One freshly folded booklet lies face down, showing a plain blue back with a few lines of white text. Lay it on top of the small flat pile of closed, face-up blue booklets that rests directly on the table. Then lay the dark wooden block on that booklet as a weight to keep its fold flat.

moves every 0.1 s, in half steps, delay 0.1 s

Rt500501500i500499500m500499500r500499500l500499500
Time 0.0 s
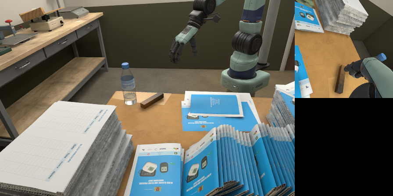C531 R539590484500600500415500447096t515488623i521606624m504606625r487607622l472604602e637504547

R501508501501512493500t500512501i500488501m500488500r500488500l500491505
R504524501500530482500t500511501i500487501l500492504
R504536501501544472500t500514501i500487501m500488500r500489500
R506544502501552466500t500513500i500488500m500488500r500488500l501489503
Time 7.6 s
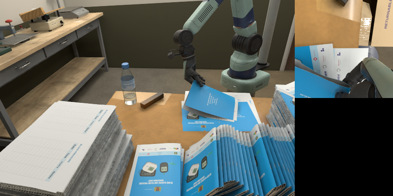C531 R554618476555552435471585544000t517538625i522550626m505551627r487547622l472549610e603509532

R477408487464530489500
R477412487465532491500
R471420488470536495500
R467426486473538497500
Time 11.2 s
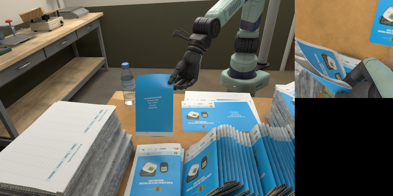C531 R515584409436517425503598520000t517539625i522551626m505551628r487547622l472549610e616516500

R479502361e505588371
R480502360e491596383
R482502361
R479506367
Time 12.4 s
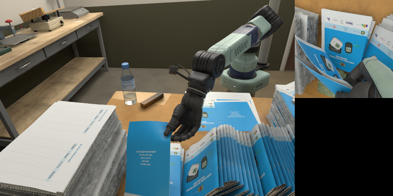C531 R509602369438519424510598517000t517540625i522552626m505551627r487547622l472549610e610551465

R506570553494498471500
R506568556494498465500
R508568555493496462500
R509564553496496459500
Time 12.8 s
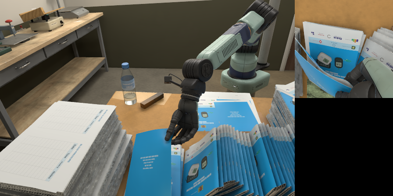C531 R510614378443528423529595513000t517540625i522552626m505551627r487547622l472549610e605546470

R510562549497494458500
R511560547499494459500
R510558543499492462500
R511552539502492467500
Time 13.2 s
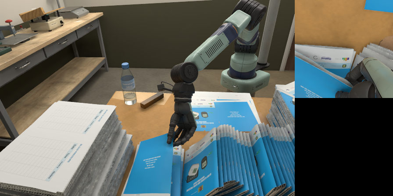C531 R512625386454539421550586513000t517540625i522553626m505551627r487547622l472549610e595545475

R510542531504492474500
R508526521
R505514510
hold
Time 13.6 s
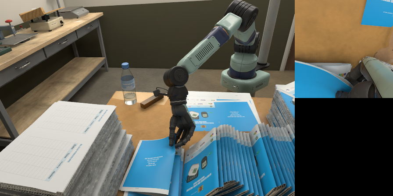C531 R514631391461545420559579516000t517541625i522553626m505551627r487547622l472549610e591546477

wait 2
Rt503534482
Rt501524488i498485493m499493494r500504500l499505500
Rt499504496i499500498m499505497r500512500l498514501
Rt498489500i500511499m500511500r500515500l500517500
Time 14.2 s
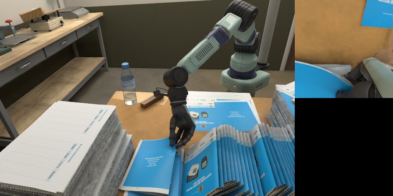C531 R514631391461545420559579516000t516541624i521554626m503552626r487552622l471554610e591546476

Rt499487500i500511499m501515500r500511500
Rt499485501i500513499m500512499r500508500
Rt500493500i500506500m500505499l501503499
Rt500499500i500501500
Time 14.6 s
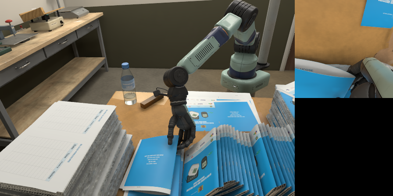C531 R514631391461545420559579516025t515527624i521567625m504567625r487565622l472567609e591546476

R502500504
R508500521m500499500
R515498540
R520498553e521460521
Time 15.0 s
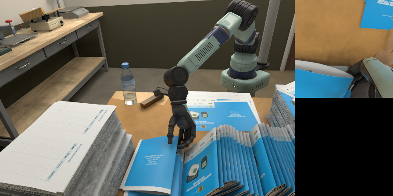C531 R515631393461545420559579516023t515528624i521566625m504566625r487565622l472568609e592544478

R521496558
R522498560
R522498557
R515498540
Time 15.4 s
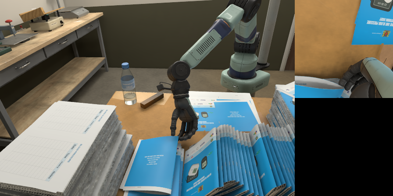C531 R519630403461545420559579516023t515528624i521566625m504565625r487565622l472568609e595537482

R508498521
hold
hold
hold
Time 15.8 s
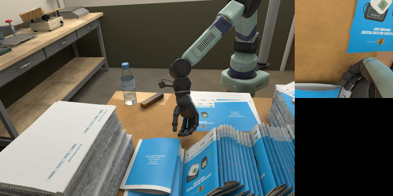C531 R520630406461545420559579516023t515528624i521566625m504565625r487565622l472568609e596535484

hold
R504474525513486503500t500497500i500503500m500503500r500504500l500504500
R509448550525470508500t500485500i500515500m500515500r500514500l500514500
R504434573535458515500t500482500i500518500m500518500l500516501
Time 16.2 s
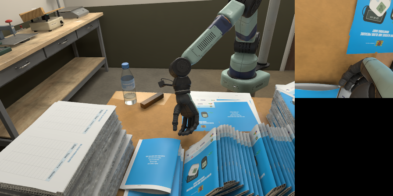C531 R521627410466549420556579525032t515524624i521570625m504570625r487570622l472573609e598533485

R493446580541452517500i500514500r500512500l501512500
R480464583545448519500r500508499
R467478586548444518500m500502500l500503500
R459488589548442518500r500503500
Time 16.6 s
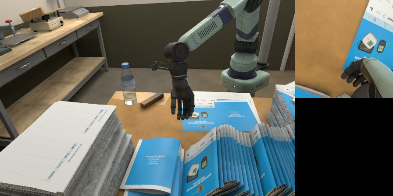C531 R519620424483565426535574558059t515510624i521584625m504584625r487584621l473586609e600531487

R454492588549442520500
R456492586549442520500
R456492586549442520500
R457494585549440520500
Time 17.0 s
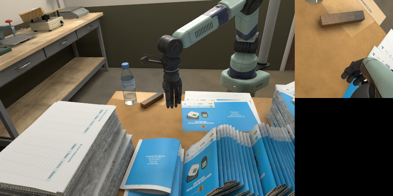C531 R512619439497583444503556583060t515509624i521584625m504584625r487585622l472587610e598533485

R457494585551440521500
R458494583551440521500
R460494585551442521500e526504483
R460496585549442520500
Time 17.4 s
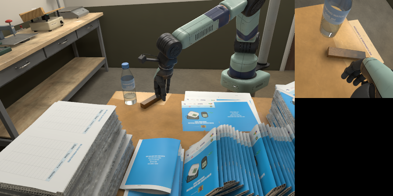C531 R505618455501595470467528590060t515509624i521584625m504584625r487585622l472587610e600533483

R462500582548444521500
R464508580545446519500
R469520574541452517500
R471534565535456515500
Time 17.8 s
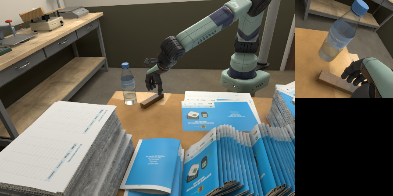C531 R499620470496600496438501578060t515509624i521584625m504584625r487585622l472587610e605533481

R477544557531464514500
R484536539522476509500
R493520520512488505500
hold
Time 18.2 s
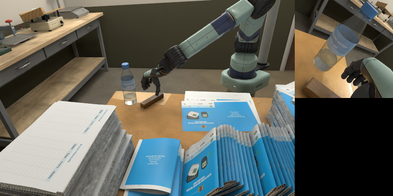C531 R496625478490599509426487566060t515509624i521584625m504584625r487585622l472587610e606535478

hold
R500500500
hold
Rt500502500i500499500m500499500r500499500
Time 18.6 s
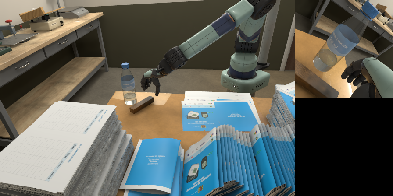C531 R496625478490599509426486566060t515509624i521584625m504584625r487585622l472587610e606535478

R490510496503500503500t500506500i500495500m500495500r500495500l500496500
R475526489505500507500
R466540484506500508500t500505500i500495500m500495500r500495500
R468546485506500508500t500504500i500498500m500499500r500496500l500496499
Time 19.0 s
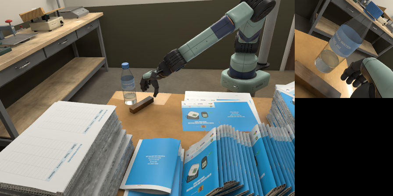C531 R492629476487599511426483565050t515515624i521579625m504579625r487580622l472583610e604540475

R477548490t501514498i500493499m500496499
R487548494t500506500i500496500m500498500
R494538498501500501500t501515497i500491499m500494499
R499522499t499493501i500503501m500500501
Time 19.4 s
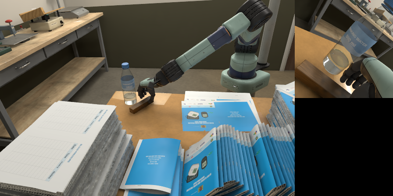C531 R489637475485598514427480565034t516525623i521573625m504576625r487577622l472579609e602547471

Rt499491501
Rt499488502
Rt500495501m500501500
Rt500501500i500498500m500498500r500498500l500497500
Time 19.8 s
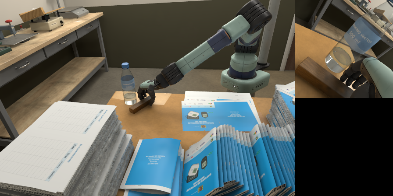C531 R489638475485598514427479565046t515516625i521577626m504577626r487577622l472579609e601547470

Rt500507500i500494500m500494500r500494500l500494500
R500502500l500494500
R500504500t500505500i500494500m500494500r500494500l500494500
Rt500505500i500494500m500494500r500494500l500494500
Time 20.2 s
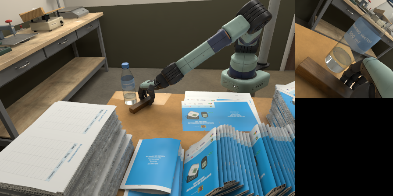C531 R489638475485598514427479565033t515523625i521571626m504570626r487571622l472573609e601548470

Rt500505500i500494500m500494500r500494500l500495500
Rt500505500i500493500m500494500r500494500l500495500
Rt501505499i500496499m500498499r500494500l500494500
Rt501516496i500492497m500497498r500497499
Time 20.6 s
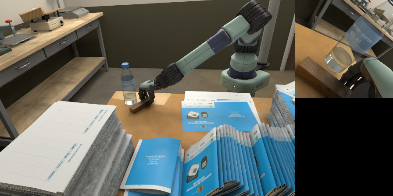C531 R489638475485598514427479565027t515524625i521566626m504566626r487565622l472566609e601548470

R502482494500498500500t502526492i500488496m500495497r500496499
R503450487500494500500t502527491i499487496m500494498r501496498
R507430474500484500500t502527491i499485496m500493498l500499500
R509432463500474500500
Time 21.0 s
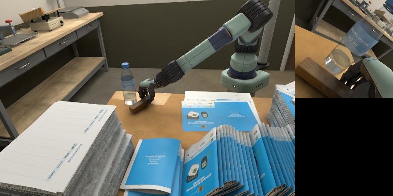C531 R490632473484598513424480562025t516526624i521567626m504565625r488564622l472563609e603544472

R514450448500460500500r500497499
R516468437500448500500t501526491
R518482428499438501500
R518488425499434501500
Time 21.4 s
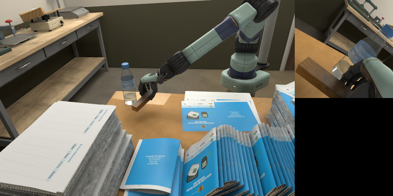C531 R492625463481598509410480539025t516526624i521567626m504565625r487564622l472562609e609536477

R519488424499434501500
R519488424500434500500
R519490424500434500500
R518490425500434500500
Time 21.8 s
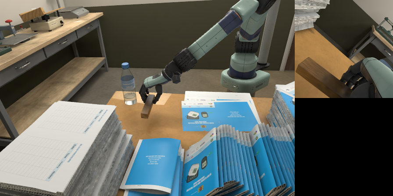C531 R495623450479598501402479502025t516526624i521567626m504565625r487564622l472562609e609530483

R518490425499434499500
R518488425499434499500
R518488425499432499500
R518488425497432500500t500526491i500484495
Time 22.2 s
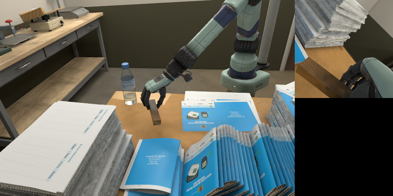C531 R499622436481598494409480464025t516526624i521567626m504565625r487564622l472562609e600524495

R515488425497434500500
R515486425497436500500
R515486425499436499500
R514484424499434499500
